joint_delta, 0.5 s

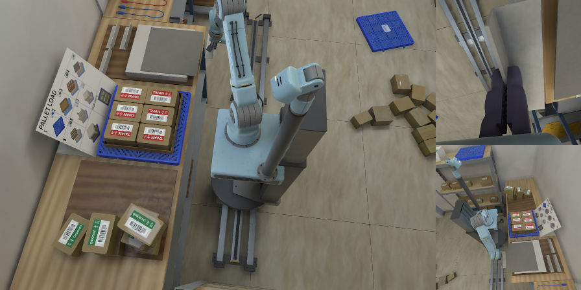R joints 69 41 -2 109 8 34 -4, 247 -462 115, 13 0 -99, 99 0 13, 2. Torso joints 592. Base. Camera 112 622 1391, 4 -39 -92, -99 -11 0

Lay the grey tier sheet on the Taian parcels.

R524536537497537456488498 B500500500
